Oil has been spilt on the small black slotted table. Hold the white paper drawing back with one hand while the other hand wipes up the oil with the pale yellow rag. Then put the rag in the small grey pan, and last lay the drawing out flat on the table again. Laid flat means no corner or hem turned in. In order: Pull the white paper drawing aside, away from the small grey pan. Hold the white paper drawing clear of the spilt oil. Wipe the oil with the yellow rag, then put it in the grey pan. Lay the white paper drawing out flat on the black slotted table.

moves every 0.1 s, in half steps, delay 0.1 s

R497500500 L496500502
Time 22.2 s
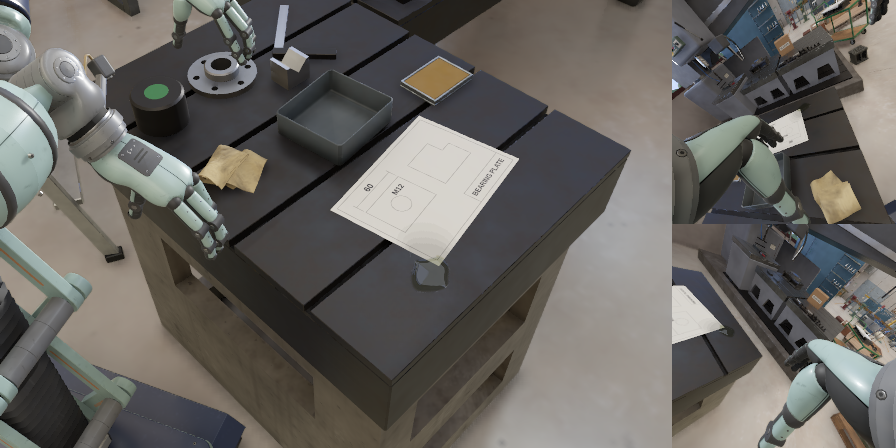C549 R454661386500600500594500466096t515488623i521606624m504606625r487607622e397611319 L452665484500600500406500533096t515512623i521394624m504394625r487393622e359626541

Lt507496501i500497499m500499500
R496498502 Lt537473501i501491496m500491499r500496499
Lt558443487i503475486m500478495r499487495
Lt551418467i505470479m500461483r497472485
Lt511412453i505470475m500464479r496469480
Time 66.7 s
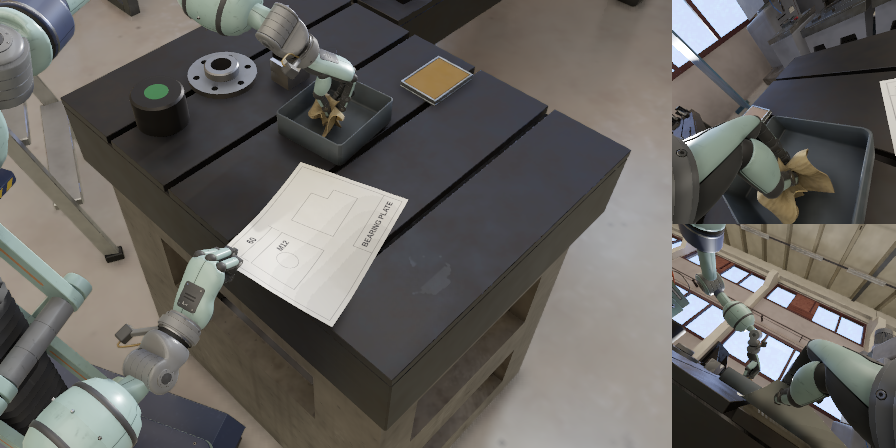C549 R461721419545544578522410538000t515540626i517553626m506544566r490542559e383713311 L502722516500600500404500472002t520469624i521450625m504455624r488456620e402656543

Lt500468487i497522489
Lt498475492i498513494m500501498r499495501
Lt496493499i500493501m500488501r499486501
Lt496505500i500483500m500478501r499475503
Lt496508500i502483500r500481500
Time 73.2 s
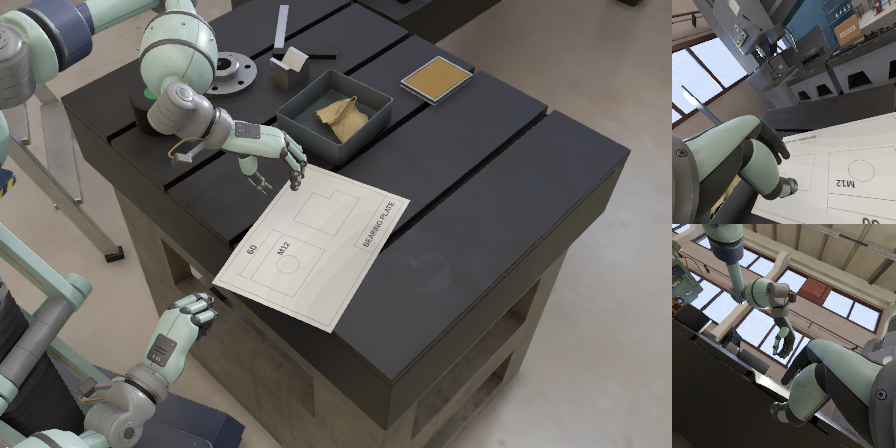C549 R450731397541557571529418550017t515524624i515569625m506543574r490540566e373704293 L480709450526597503404526490029t515475625i521431625m504431625r488431622e426661529

R466498428
R479498455
hold
hold
hold
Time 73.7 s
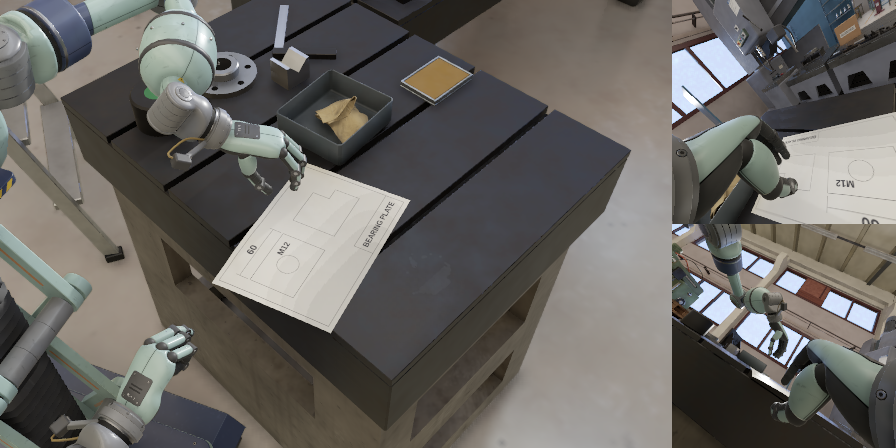C549 R445731384541557571529418549017t515524624i515569625m506543574r490540566e364697284 L479709450526597503404526490029t515475625i521431625m504431625r488431622e426661529

hold
Li500499500
Lt515493500i500489501m500495502r500499500
Lt540475492i502464497m500476504r499488502
Lt550456476i504445486m500443496r498468501
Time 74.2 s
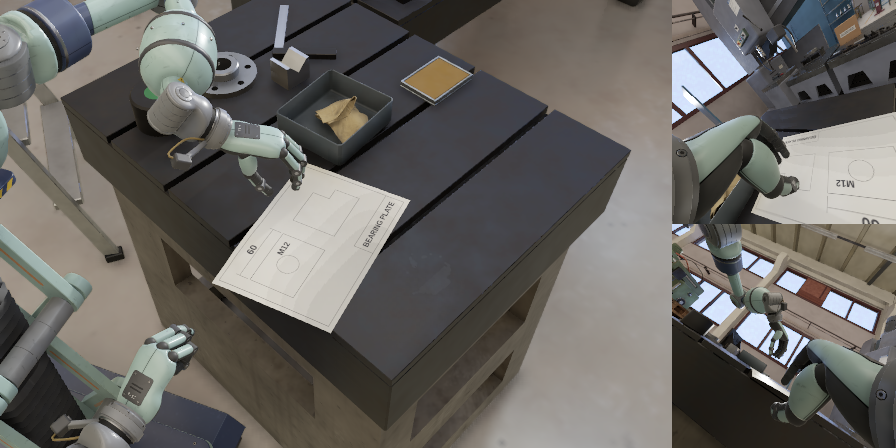C549 R445731385541557571529418549017t515524624i515569625m506543574r490540566e364697284 L480709450526597503404526490031t523472625i521425626m504428627r488430622e426661529

Lt536442461i505441473m500428480r496439486
Lt503441455i503463478m501448479r496440476
Lt489461470i502485488m501476484r497460477
Lt490483486i501492492m500491492
Lt492495499i501495495m500492492r499494494
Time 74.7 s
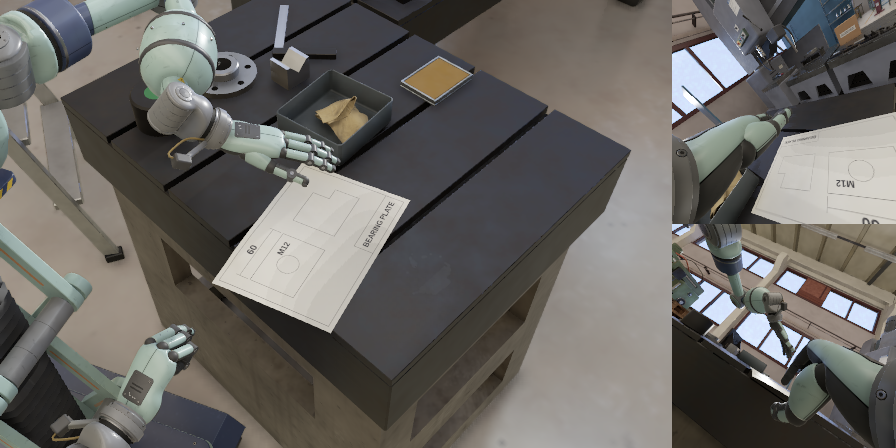C549 R445731385541557571529418549017t515524624i515569625m506543574r490540566e364697284 L480709450526597503404526490026t561399575i526362602m504353609r483359602e426661529

L494504498t496498500r500497497
L476528482500500497500
L457554464501500496500t499499500
L448566452501500496500e558540441
L447568451501500496500t501500500
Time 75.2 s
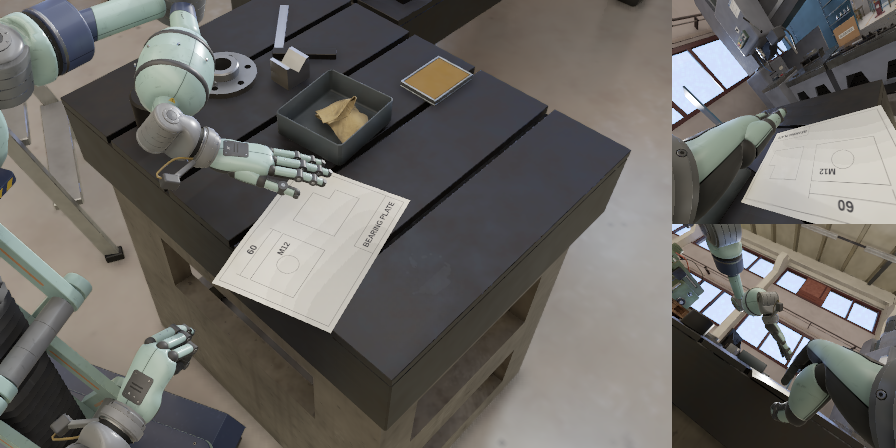C549 R445731385541557571529418550017t515524624i515569625m506543574r490540566e364697284 L474717445528596503404528490030t556396575i527357597m504346602r482355598e429665526

L447566454500500493500
L446568455t501500500
L451568459501500496500t499500500
L459564465501500496500e525556436
L475556479t499499500e512538457
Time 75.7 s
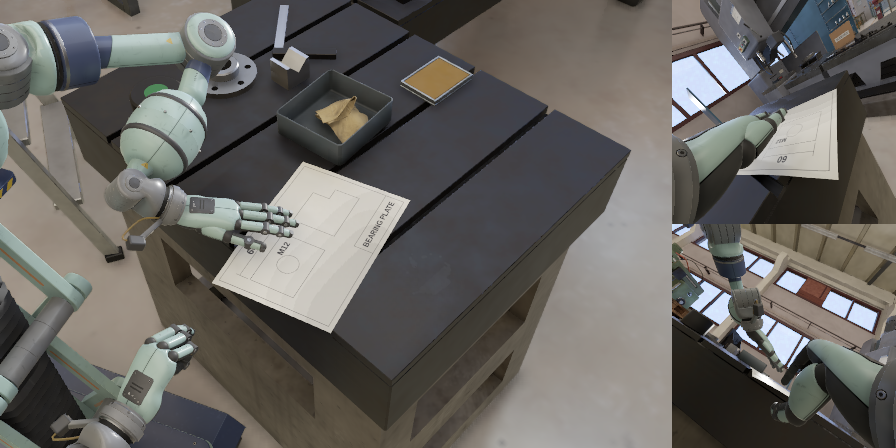C549 R445731385541557571529418550017t515524624i515569625m506543574r490540566e364697284 L461735433532595503406533490030t556397575i527357597m504346602r483355598e440681509

L490546493e503522480
L497534500e500512490
L496524502t497499500e500508493
L496512502t495498500
Lm500502502
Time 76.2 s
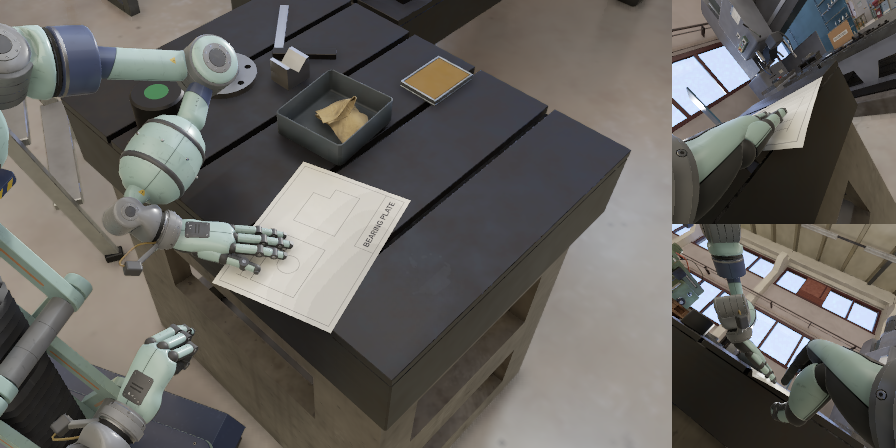C549 R445731385541557571529418550017t515524624i515569625m506543574r490540566e364697284 L459745431534594503406534490031t555396574i527356596m504345600r483354596e441688503

Lt501500500
Lt501500500m500503503r500502502
L497502500m500504504
L497504500
L497506500t502501500i499501502m500504505r500502502
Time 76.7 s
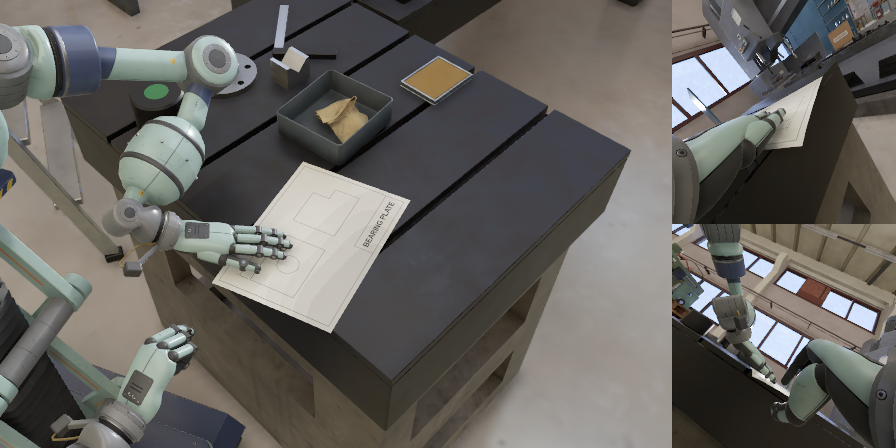C549 R445731385541557571529418549017t515524624i515569625m506543574r490540566e364697284 L459745431534594503407534490030t554395575i527356596m504345600r482354596e441688503

L496506502t501501500
L496506502m500505506r500503503
Lt501500500i500502502
Lm500506507r500503504
Li500502502r500503504
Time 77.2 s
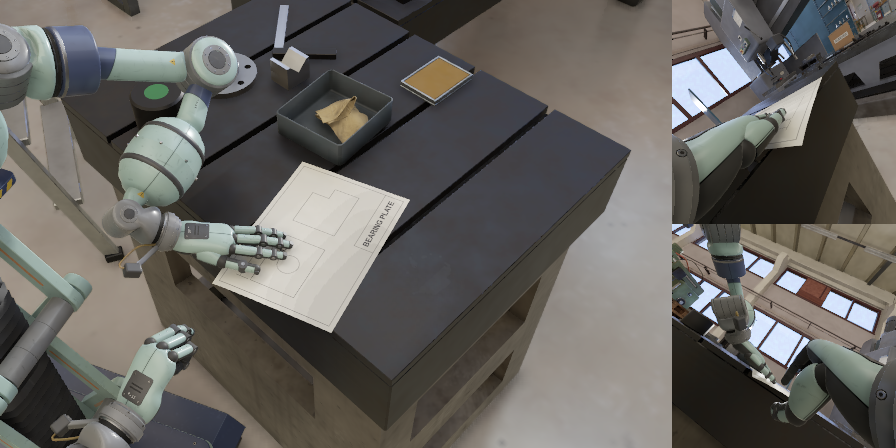C549 R445731385541557571529418549017t515524624i515569625m506543574r490540566e364697284 L460745431535594503407535490031t556396575i527356596m504345600r482354596e441688503

Lm501507507
Li500502502m501507507r500504504
Lm501507508
Li500502501
Lm501507508
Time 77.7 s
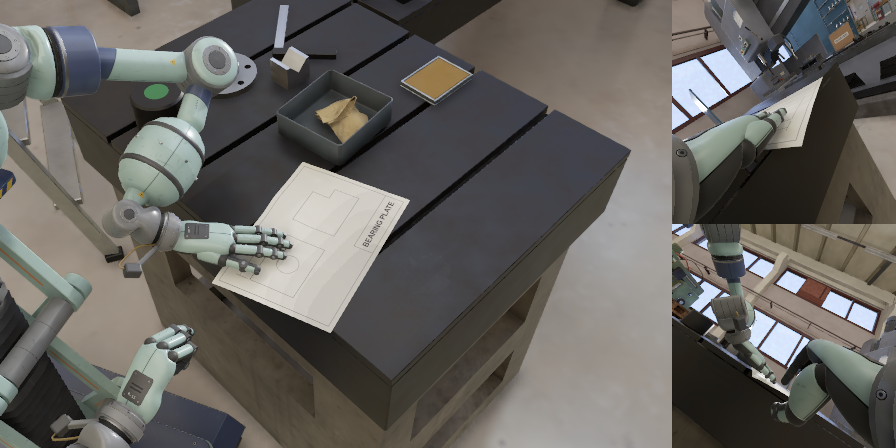C549 R445731385541557571529418549017t515524624i515569625m506543574r490540566e364697284 L460745431535593504407536490030t556396575i527356597m504345600r482355597e441688503

hold
Lm501508508r500503504
Li500502502
hold
L501508498i499502503m501508509
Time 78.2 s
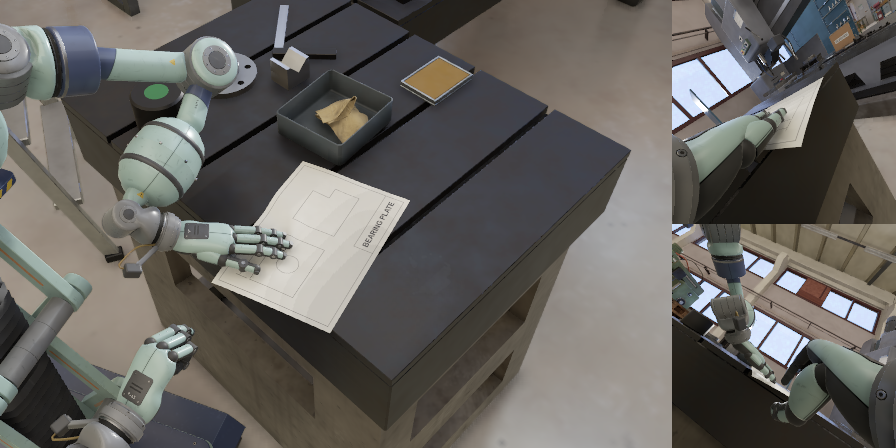C549 R445731385541557571529418549017t515524624i515569625m506543574r490540566e364697284 L460745431536593504407536490029t556396575i527358597m504346601r482355597e441688503

L510508493
L521506485500504507500
L529506481500508510500
L536508482500512510500i500501502m501508508
L540508487500514510500
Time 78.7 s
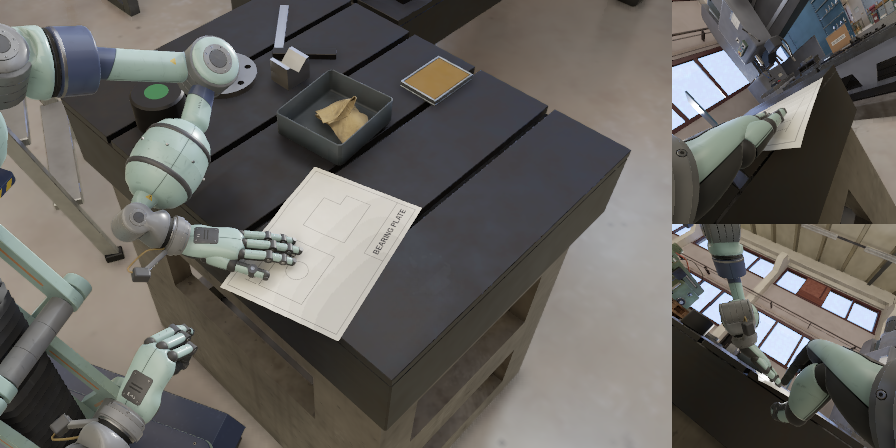C549 R445731385541557571529418549017t515524624i515569625m506543574r490540566e364697284 L465745427535594503407535493029t556396575i526358598m504346602r482355598e442687502

L542508494500514510500i501501501m502508508
L541508498498514509500i501500500m502509509
L527510500r501503502
hold
hold
